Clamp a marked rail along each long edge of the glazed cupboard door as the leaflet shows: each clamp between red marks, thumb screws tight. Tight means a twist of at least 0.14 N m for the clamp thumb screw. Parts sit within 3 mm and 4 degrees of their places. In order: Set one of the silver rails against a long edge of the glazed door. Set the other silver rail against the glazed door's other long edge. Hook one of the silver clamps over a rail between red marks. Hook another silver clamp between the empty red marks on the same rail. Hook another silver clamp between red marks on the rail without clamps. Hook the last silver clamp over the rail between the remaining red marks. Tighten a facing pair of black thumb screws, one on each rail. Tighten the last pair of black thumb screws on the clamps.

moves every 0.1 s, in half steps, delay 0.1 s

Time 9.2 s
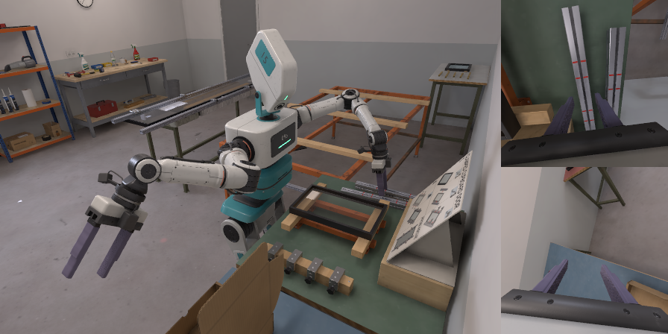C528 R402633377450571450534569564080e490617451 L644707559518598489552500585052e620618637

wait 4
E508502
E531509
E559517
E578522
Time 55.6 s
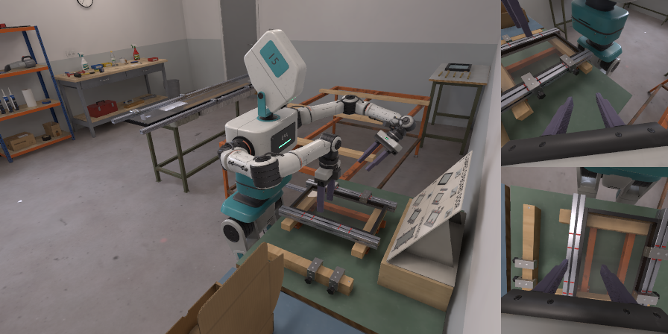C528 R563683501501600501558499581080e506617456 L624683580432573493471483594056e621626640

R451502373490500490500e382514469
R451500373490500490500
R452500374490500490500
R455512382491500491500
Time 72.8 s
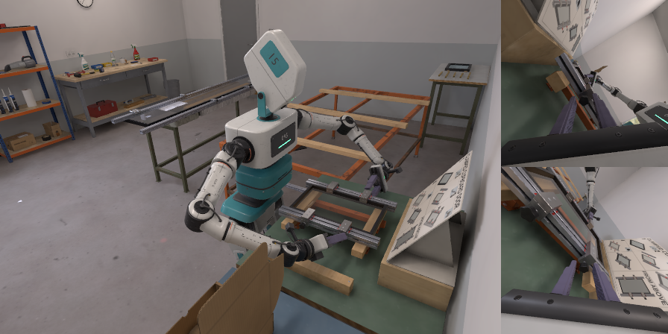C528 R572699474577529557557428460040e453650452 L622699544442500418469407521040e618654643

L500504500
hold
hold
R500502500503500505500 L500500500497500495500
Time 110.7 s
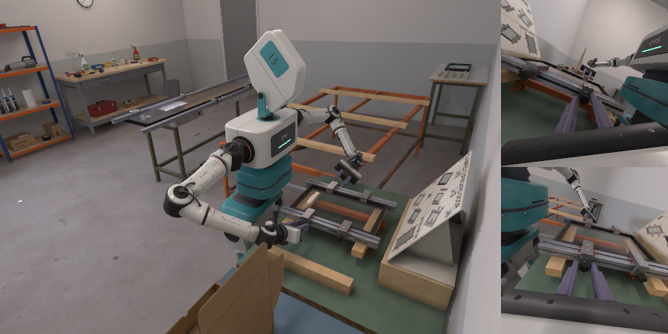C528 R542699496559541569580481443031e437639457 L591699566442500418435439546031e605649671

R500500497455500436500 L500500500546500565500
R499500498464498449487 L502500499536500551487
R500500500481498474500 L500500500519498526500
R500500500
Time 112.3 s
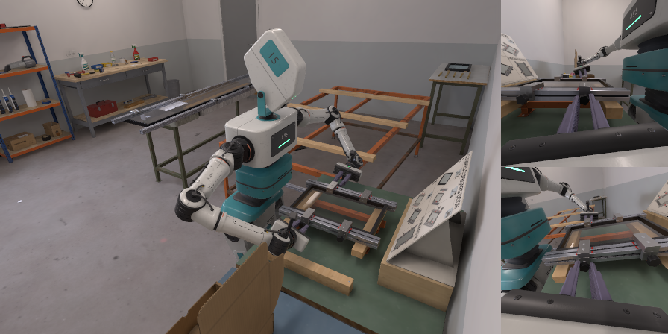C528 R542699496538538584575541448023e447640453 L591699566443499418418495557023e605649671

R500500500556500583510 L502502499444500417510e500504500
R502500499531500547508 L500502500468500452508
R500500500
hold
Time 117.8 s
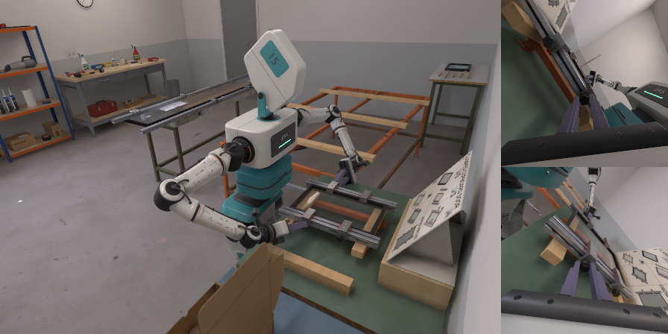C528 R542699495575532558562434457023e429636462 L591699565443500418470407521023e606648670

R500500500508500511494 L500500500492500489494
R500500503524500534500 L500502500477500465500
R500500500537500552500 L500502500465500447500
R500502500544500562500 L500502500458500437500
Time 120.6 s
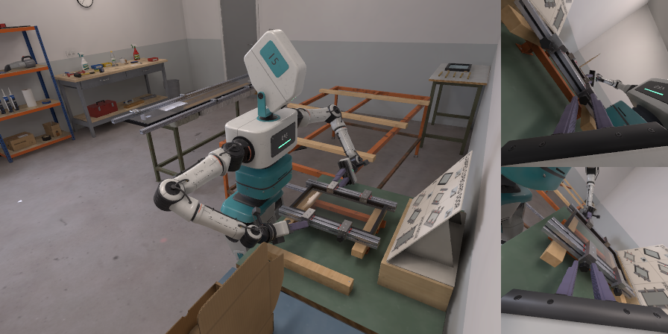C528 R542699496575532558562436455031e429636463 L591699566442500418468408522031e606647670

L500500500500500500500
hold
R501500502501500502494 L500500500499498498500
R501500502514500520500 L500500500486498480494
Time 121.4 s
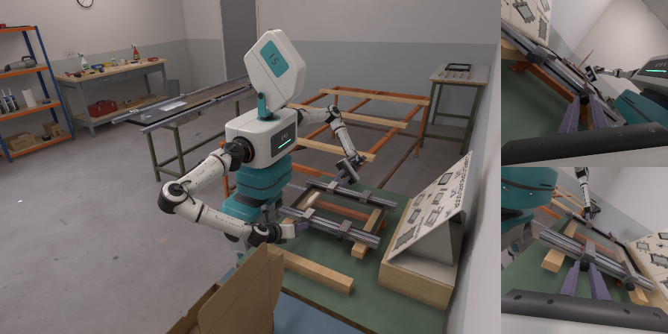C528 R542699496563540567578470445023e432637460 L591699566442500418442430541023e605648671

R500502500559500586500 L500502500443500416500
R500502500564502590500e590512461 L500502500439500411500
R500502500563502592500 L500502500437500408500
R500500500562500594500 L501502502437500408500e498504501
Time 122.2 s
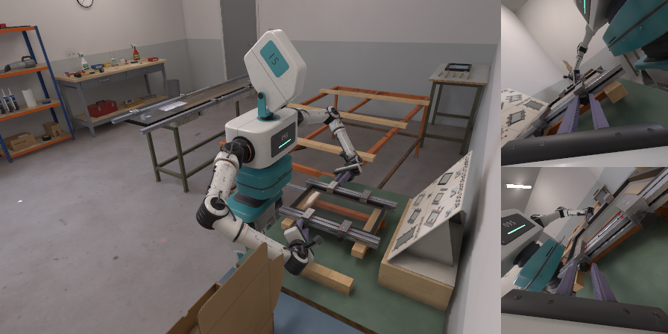C528 R542699496523523594545584469033e464645449 L591699566443500418428549550033e604650672

L502500499
hold
hold
hold
R502502499473500463500 L502500499525500539500
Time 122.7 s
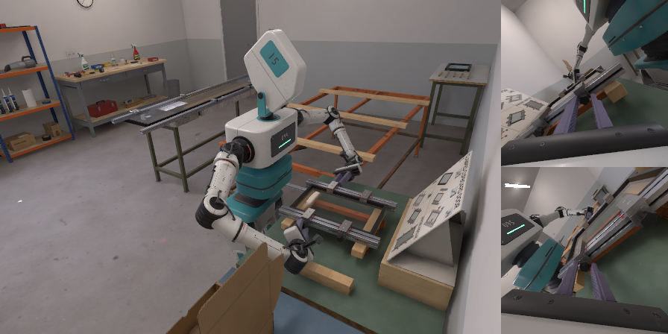C528 R542699496524523594545583468031e464645449 L591699566443500418428548550031e604650672

R504502499447500422500 L502500499553500578500
R502498499437500408500 L500498500564500590500
R502500499435500409500 L500500500564500590500
R502500499437500412500 L500502500561500589500e507490495
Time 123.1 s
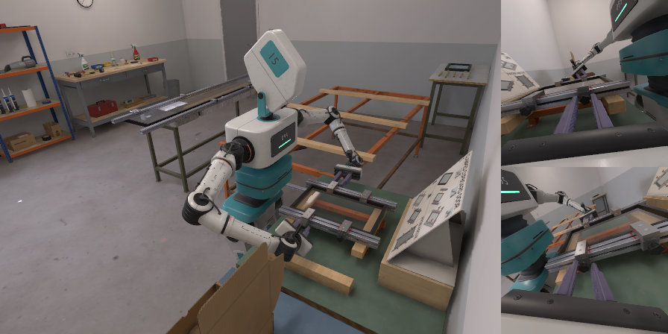C528 R542699496538538584574542448031e450642452 L591699565442500418418495557031e604650671

R500498500440500415500 L500502500559500586500
R499498498448500424500 L500500500553500575500
R499500498455498434500 L500500500546500565500
R500500500457498440487 L500500500543498560487
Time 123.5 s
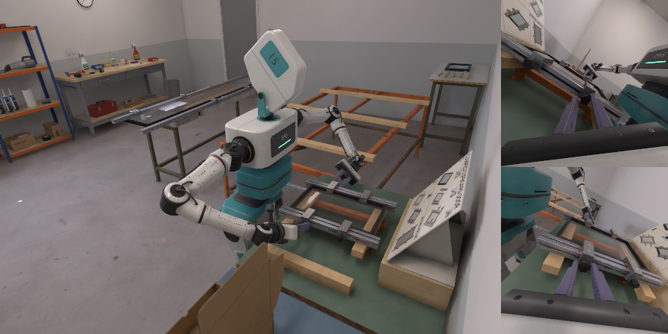C528 R542699496566538564575460447031e431637461 L591699565442500418448423536031e606648670

R500500500470500458500 L500500500529500541500
R500500500487500482500 L500500500512500516500
hold
hold
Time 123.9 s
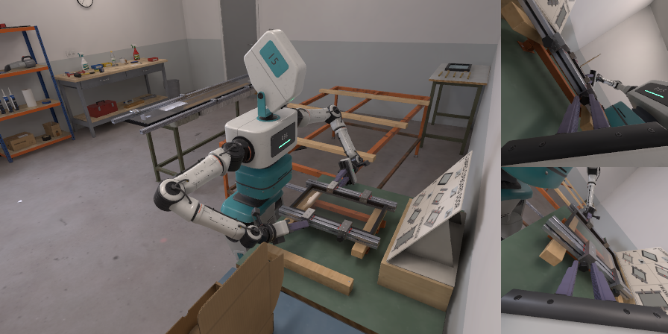C528 R542699496575532558561434456031e429636462 L591699565442500418469407522023e606648670

L500500500500500500500
L500500500500500500495
hold
hold
R500500500513500518494 L500500500487500482500
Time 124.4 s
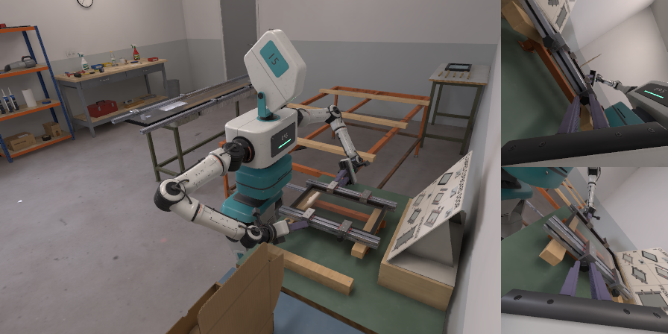C528 R542699496575532558562434456023e429636462 L591699565442500418469407522022e606648670

R500502500529500541500 L500502500471500459500
R502502499538500557500 L500502500462500446500e500500500
R500502500545500566500 L500502500455500434500
R500502500554502577500 L503500500447500422500
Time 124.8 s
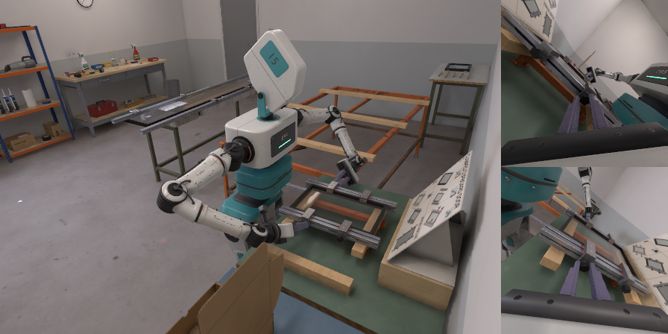C528 R542699496565539565575461447023e433637460 L591699565443499418448423537022e606649670

R500502500561502586500e577518460 L501500502441500414500
R502500499562502591500 L500500500439500411500
R502500499562500591500 L500500500438500409500
R498502501563502592500e597522475 L500500500438500409500e498502501
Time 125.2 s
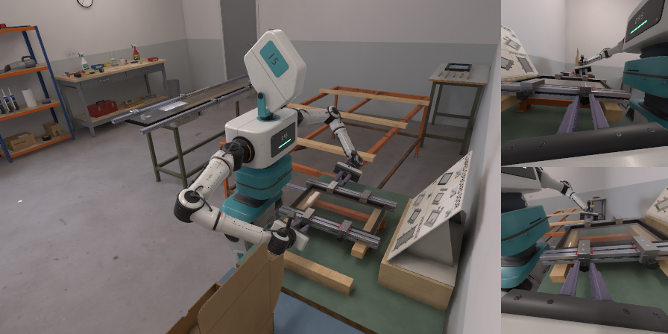C528 R543699496536538585573544449023e454643451 L591699565443500418418498557022e604650672

R498502501548502571510 L500500500450500430510
R500500500522500534508 L500500500476500466508
hold
L500500500
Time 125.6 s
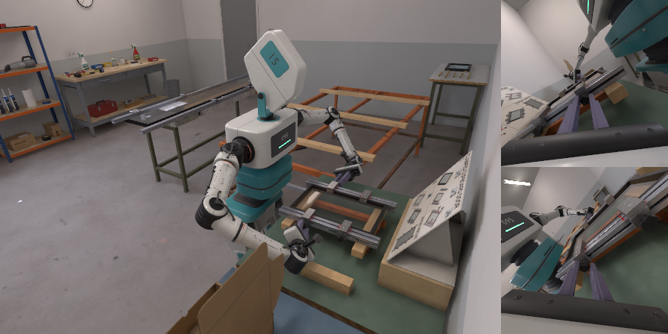C528 R542699496524524594547582468033e464645449 L591699565443500418427546551031e604650672

R500500500485500479500 L500500500515500521500
R498498501459500443500 L498500501541500557500
R498498501441500417500 L498500501558500582500
R497498500438500409500 L498498501561500589500
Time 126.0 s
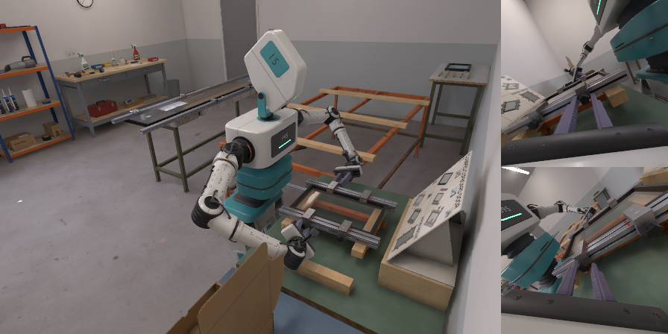C528 R542699496532534588567558453031e452642451 L591699566443500418419514557030e604650672

R499500498438500409500 L500500500561500589500e509492491
R502500499439500411500 L500500500561500589500
R500500500445500419500 L500500500556500583500
R500502500451500432500 L500500500550500570500
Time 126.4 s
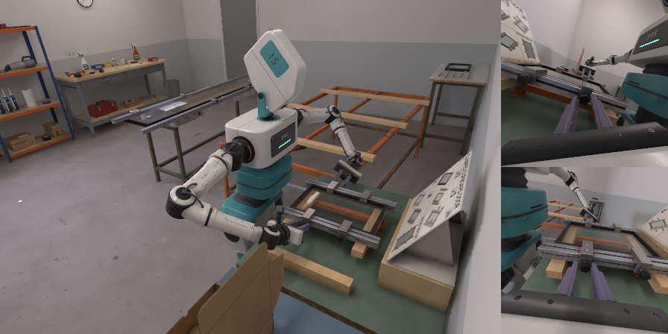C528 R542699496559541569580480444031e434638459 L591699566443500418436438545030e605648671

R502502499456500438500 L502500499544500562500
R502500499464500449487 L500500500535500549487
R499500498481500474500 L500500500519500526500
hold
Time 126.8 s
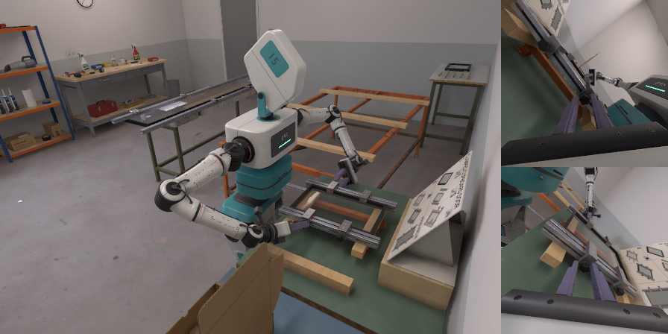C528 R542699496574533558564438455031e429636462 L591699566442500418466409524030e606648670

hold
hold
hold
R500500500506500508494 L500500500493500490494
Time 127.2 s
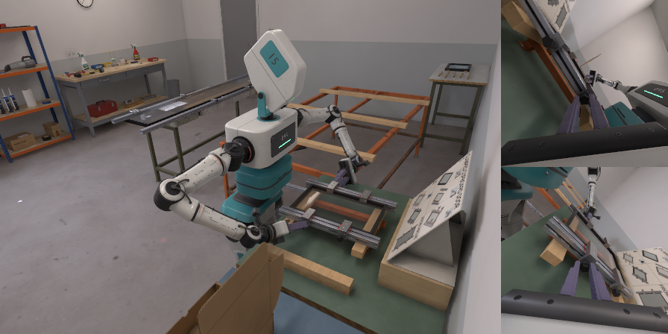C528 R542699496575532558562435456023e429636462 L591699566442500418469407521023e606648670

R500500500522500531500 L500500500478500469500
R501502502536500551500 L500502500464500449500
R501502502543500560500 L500502500459500439500e500500500
R500500500550500570500 L500502500452500429500
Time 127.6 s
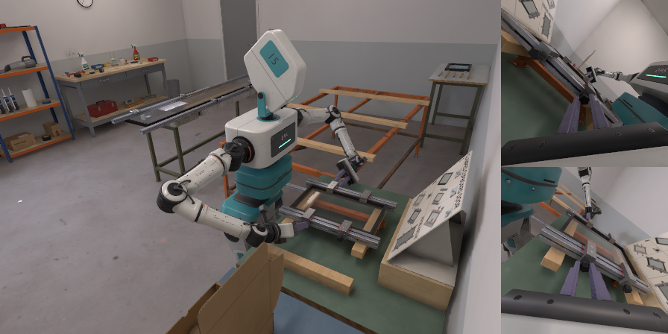C528 R542699496565539565576462447023e432637461 L591699566442500418446425538023e605649671

R500500500555502581500e565518464 L502500499446500421500
R500502500560502588500 L500502500441500414500
R500502500562502591500e592516464 L500502500439500411500
R500502500562502591500 L500502500436500410500
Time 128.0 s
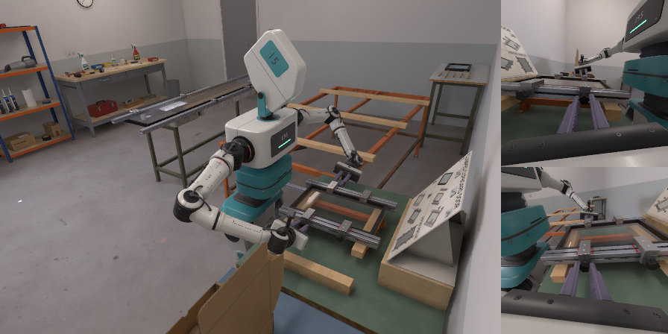C528 R542699496540539583577535447023e445641453 L591699566443500418419488557023e605649671

R502500499557502584510 L500500500441500414510
R502500499535502553508 L501500502465500447508
R500500500511500519500 L501500502487500482500
hold
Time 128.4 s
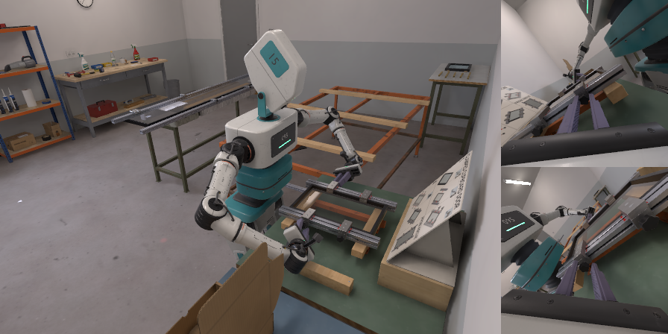C528 R542699496524524594547582468032e463646449 L591699566443500418427546551023e604651672

L500500500500500500500
hold
R500502500495502493500 L499498498505500507500
R500502500473502463500 L500498500527500537500e505492497
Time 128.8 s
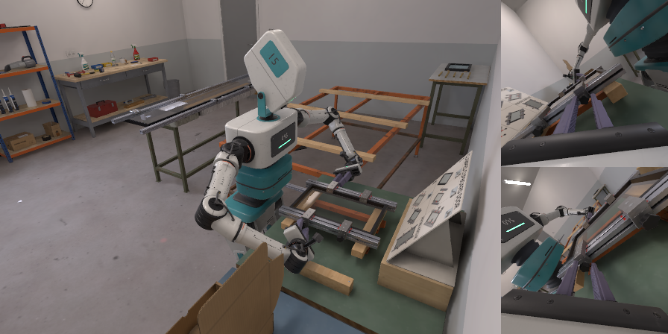C528 R542699496524525594548581466031e462646449 L591699566443500418427545551031e604651672

R500500500449500428500 L498500501549500573500
R500500500437500412500 L498498501560500588500
R500500500438500409500 L500500500564500590500
R502500499440500412500 L502500499563500588500
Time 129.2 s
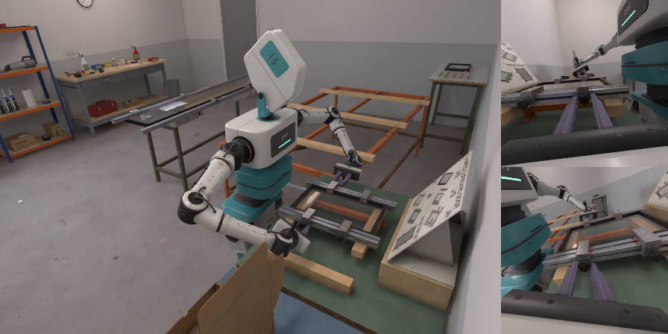C528 R542699496546541579580520443031e444641454 L591699566442500418421473555031e605649671

R500500500443500416500 L500500500557500584500e505492497
R500500500448500427500 L500498500550500575500
R500500497455500436500 L500500500545500564500
R500500497458498441487 L500502500542500559487
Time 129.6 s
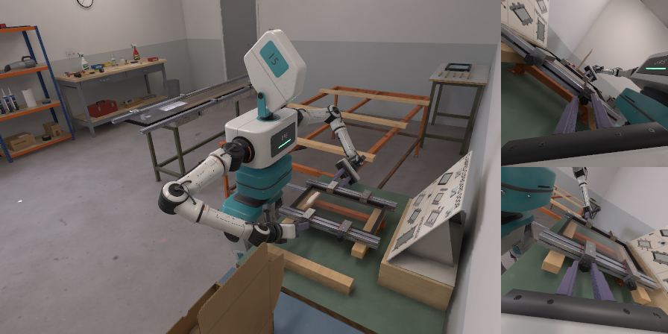C528 R542699496569537562572453449031e431637461 L591699566442500418453418533031e605648671

R500500500471498459500 L502500499529500541500
R500500500487500482500 L502498499513500518500
L500500500
hold
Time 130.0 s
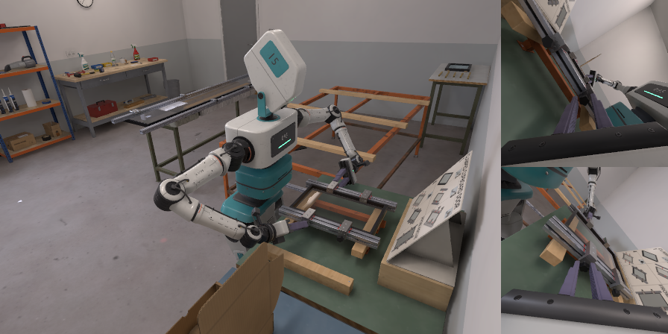C528 R542699496575532558561434456023e429636462 L591699565442500418470407521023e606648670

hold
L500500500499500498500
R500502500513500518494 L500500500487500482494
R498502501529498541500 L500502500473500458500
R500500500537498555500 L500502500462500443500e500498500
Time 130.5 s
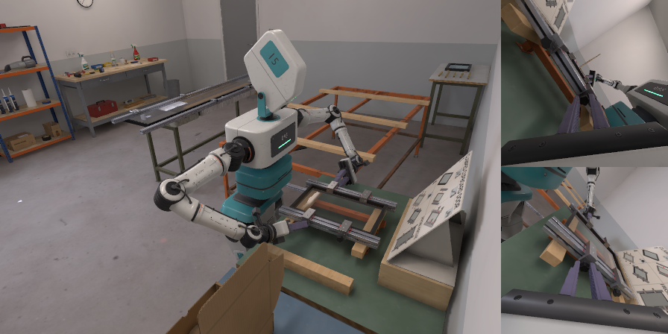C528 R542699496574533559565439454023e430636462 L591699566442500418465410525023e606648670

R500500500544500565500 L500502500456500435500
R500502500553502575500 L501502502450500425500
R500502500559502583500e571520462 L501502502444500417500
R502500499561502589500 L500502500440500412500
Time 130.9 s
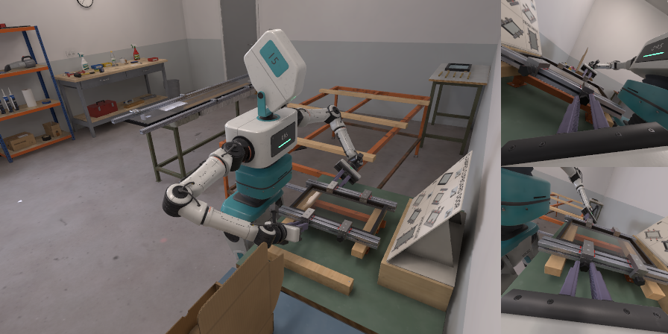C528 R542699496551541575582503443023e442641455 L591699566442500418426457552023e605649671

R502500499560502592500 L500502500438500409500
R500500500563500592500 L503502500438500409500e498502501
R500500500550500575510 L503502500448500427510
R500500500524500537508 L503502500473500463508
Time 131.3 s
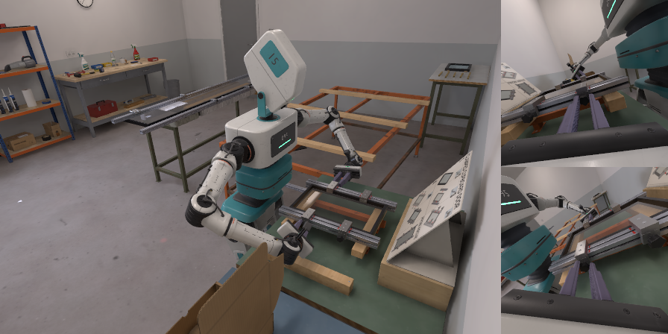C528 R542699496528530591560569459023e458645450 L591699566442500418421527555023e604650672

R500500500505502511500
hold
L499500498500500500500
hold
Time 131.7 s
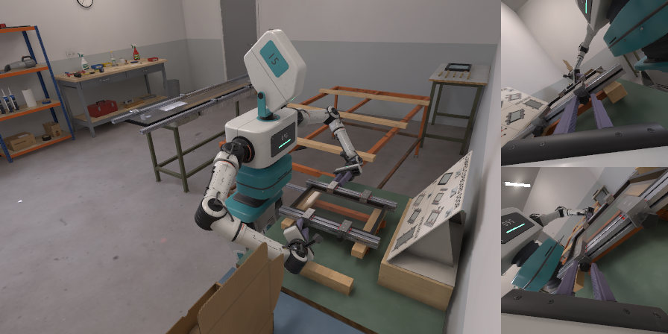C528 R542699496524524594546583468031e462646449 L591699566442500418427546551031e604650672

hold
hold
R503502500473500463500 L497498500523500533500
R503502500448500427500 L497498500546500565500
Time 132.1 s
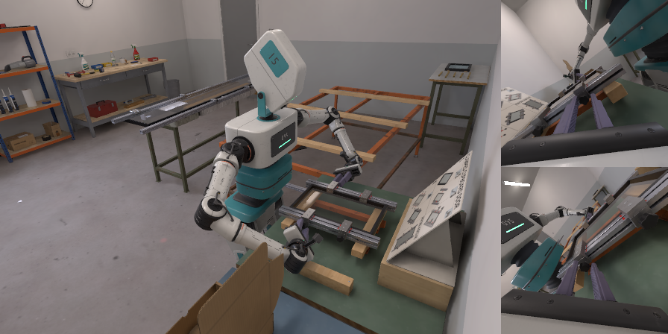C528 R543700496527528592555574461031e459645449 L591699565442500418424536554031e604650672

R500500500439500414500 L497498500554500577500
R500500500439500411500 L500498500554500579500
R502498499439500411500 L502500499554500579500e507490495
R502498499440500415500 L500500500552500573500
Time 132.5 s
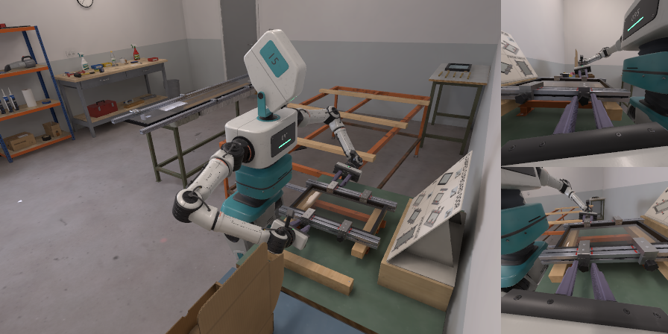C528 R543699496552542574581502442031e440640456 L590699565442500418423466554031e605649671

R500498500447500425500 L500498500532500546500
R500500500454498435500
R500500500461498445481 L502500499501500502481
R499500498477500467500
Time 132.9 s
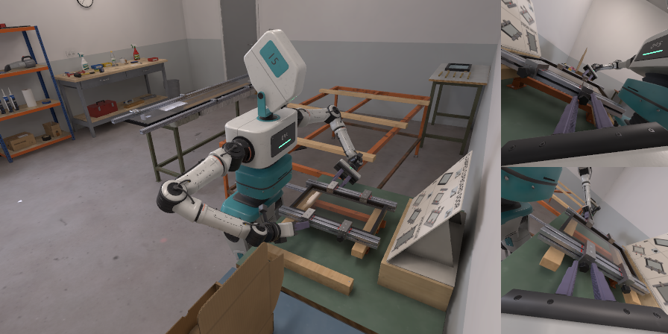C528 R543699496570537561570448451031e431637461 L590699565442500418433443548031e605648671

hold
hold
hold
hold
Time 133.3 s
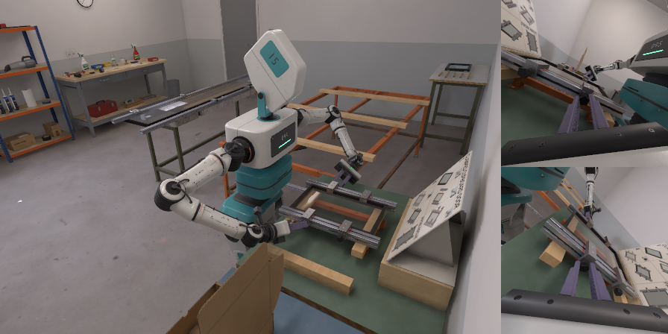C528 R542699496574534559565439454022e430636462 L591699565442500418433444548022e605649671

R501500502503498505500 L500500500497500495500
R501502502520498528500 L498502501483500476500
R500504503537500552500 L498506501469500456500
R500506503542502559500 L500508500464500449500
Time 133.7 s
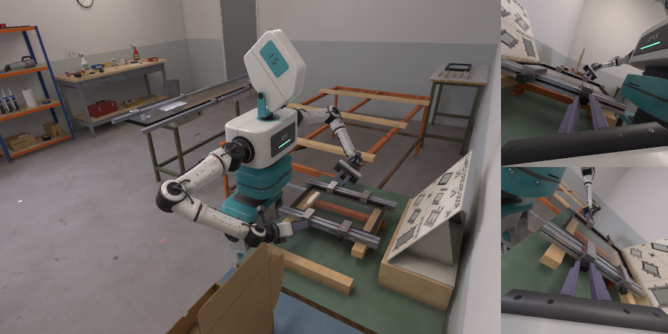C528 R542699496568538563573454450022e431637461 L590699565442500418426457552022e605649671

R500508503538502554500 L500510500466500448500
R501510502532500548500 L500510500471498452500
R501510502527500542500e539510479 L500510500475498459500
R501510502522502538500e532504482 L501510502479500463500
